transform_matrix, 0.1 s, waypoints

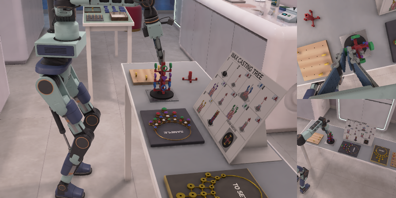R 548 -316 169, 26 6 -96, 19 -98 -1, 6. Base. Camera 516 -1766 658, -1 90 -43, 100 3 3
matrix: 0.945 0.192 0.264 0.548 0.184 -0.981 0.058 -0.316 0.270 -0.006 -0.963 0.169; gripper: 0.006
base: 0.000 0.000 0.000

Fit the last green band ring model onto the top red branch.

matrix: 0.945 0.192 0.264 0.548 0.184 -0.981 0.057 -0.316 0.270 -0.006 -0.963 0.170; gripper: 0.004
